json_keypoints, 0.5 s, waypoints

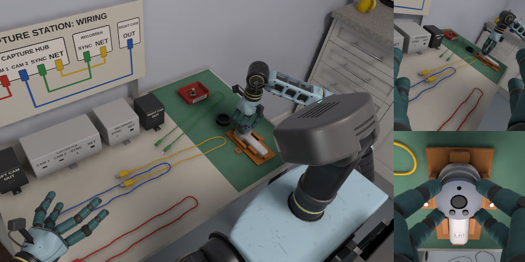R 452 -303 67, -2 0 -100, 0 -100 0, 33, tips 19 -25 131, 19 24 131, -19 24 131, -19 -25 131. L 372 333 246, 51 -86 -7, -78 -49 39, 112, tips 19 66 131, 19 -66 131, -19 -66 131, -19 66 131. Base. Camera -46 394 897, 50 -47 -73, -61 -79 8
{"right": {"points": [454.5, -303.2, 186.6, 451.9, -276.5, 66.7, 451.7, -329.4, 66.6], "thumb": [18.8, -24.9, 130.8], "index": [18.6, 24.2, 131.0], "middle": [-18.6, 24.4, 130.7], "ring": [-18.6, -24.7, 131.2]}, "left": {"points": [311.5, 435.7, 254.2, 321.0, 300.2, 271.2, 423.7, 365.0, 220.3], "thumb": [18.6, 66.1, 131.0], "index": [18.6, -66.1, 131.0], "middle": [-18.6, -66.1, 131.0], "ring": [-18.6, 66.2, 131.0]}, "base": [0.0, 0.0, 0.000]}

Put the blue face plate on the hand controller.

{"right": {"points": [454.4, -303.2, 174.0, 452.0, -283.8, 54.1, 451.9, -322.1, 54.0], "thumb": [18.7, -20.3, 129.7], "index": [18.6, 15.8, 128.8], "middle": [-18.6, 17.1, 129.2], "ring": [-18.6, -16.8, 129.4]}, "left": {"points": [311.3, 435.8, 254.3, 320.7, 300.3, 271.2, 423.5, 365.1, 220.4]}, "base": [0.2, 0.1, 0.000]}
